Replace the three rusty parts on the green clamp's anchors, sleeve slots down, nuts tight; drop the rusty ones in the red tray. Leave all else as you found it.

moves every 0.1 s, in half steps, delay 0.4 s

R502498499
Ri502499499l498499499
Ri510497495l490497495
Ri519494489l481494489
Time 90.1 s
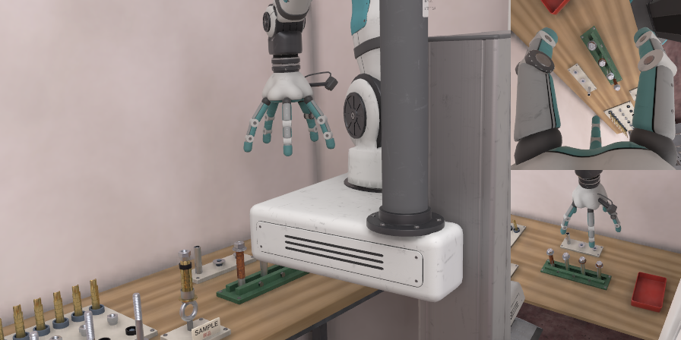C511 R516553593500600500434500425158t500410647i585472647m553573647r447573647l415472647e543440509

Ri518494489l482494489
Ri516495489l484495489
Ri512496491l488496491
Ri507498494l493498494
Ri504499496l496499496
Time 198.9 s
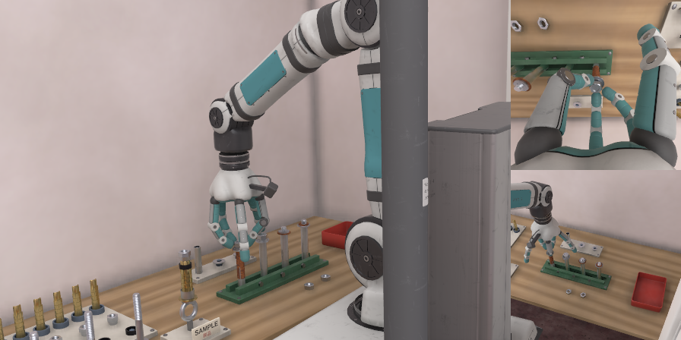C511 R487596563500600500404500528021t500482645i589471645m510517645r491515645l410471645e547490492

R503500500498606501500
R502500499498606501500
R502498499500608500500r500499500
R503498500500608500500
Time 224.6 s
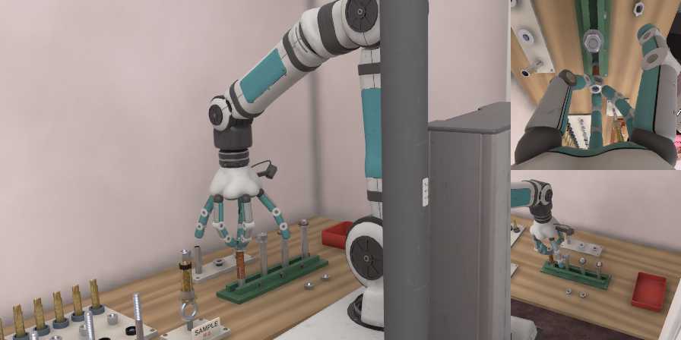C511 R487595563500600500471500404020t500482646i589471645m511515646r490515646l409470645e547490492

R501498502498608501500i513496491l485495489
R501500502500606500500i511497492
R503500500500606500500l493498494
R502498499498606501500i506498495
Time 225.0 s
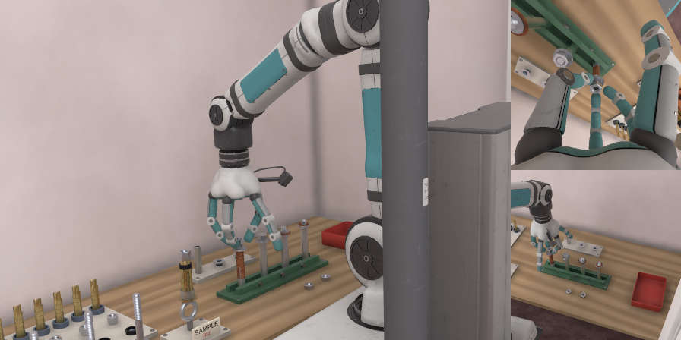C511 R487595563500600501411500455024t500480646i595469642m512516646r488516645l404469642e547490492

R502498499498608501500
R501498502500608500500
R501500502500606500500
R502500499500606500500
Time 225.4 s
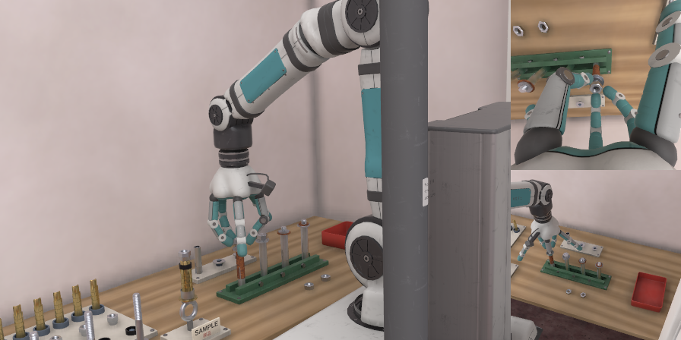C511 R487595563500600500406500533025t500479646i610465632m512517646r488517646l390464631e547490492

R502500499500606500500
R503498500500606500500
R501498502501608502500
R501498502501608502500
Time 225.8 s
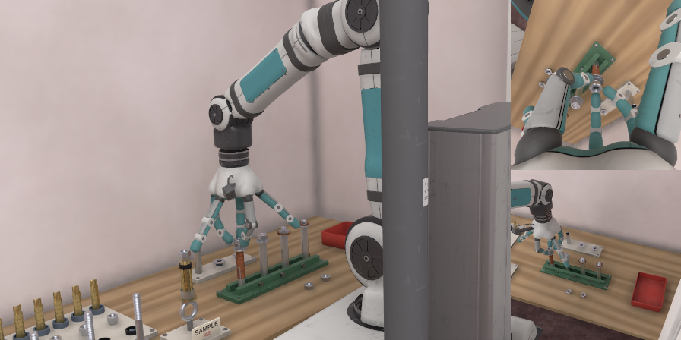C511 R487595563500600500449500586025t500479646i612463630m512517646r488517646l388463629e547490492

R502498499498606501500
R503500500498606501500
R503500500500606500500
R502498499500606500500
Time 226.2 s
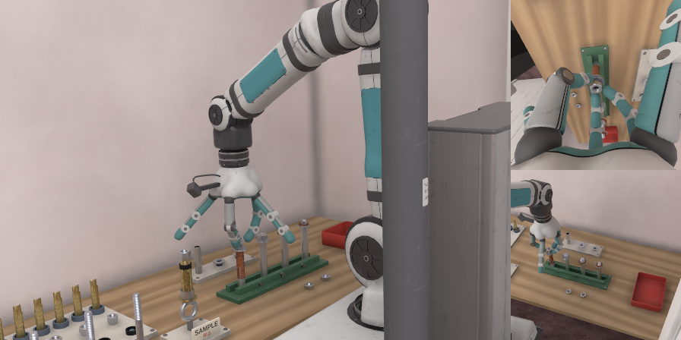C511 R487595563500600500536500593025t500479646i613463629m512517646r488517646l387463629e547490492

R502498499500608500500
R501500502500608500500t500501501m499499501r501499501
R501500502500606500500t500504501m498497501r502497501
R502498499500598500500r503496500
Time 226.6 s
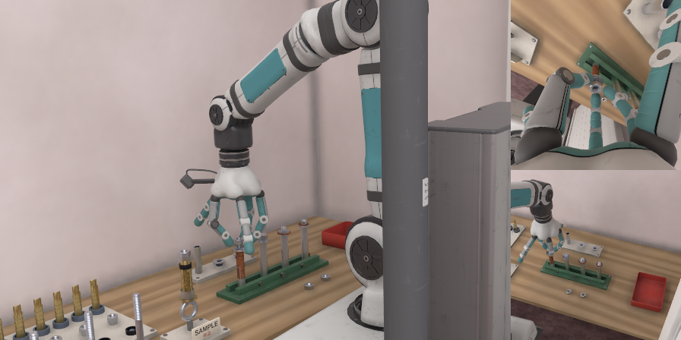C511 R487595563500600500592500539025t500479646i613463629m512517646r488517646l387463629e547490492

R502498499500562500500t500506500m497495500r504495500
R503498500500522500500t500502499m498498499r501498499
Rt500507496i498501502m496495496r503495497l502501502
R501500502501500502500t500511493i495502504m493492494r506492494l506502505
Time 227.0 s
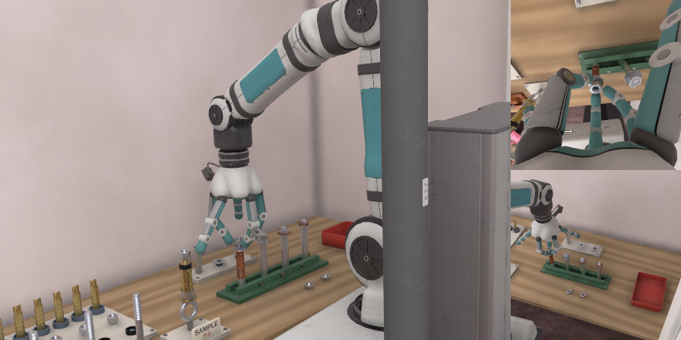C511 R487595563500600500592500461023t500480647i613463629m512516647r488516647l387463629e547490492

Rt500513492i494502505m493491493r507490493
R502498499500500500500t500512493i494502505m493491494l506502505
Ri494502505l506502505
R500498500500492500500i494502505m493492495l506502505
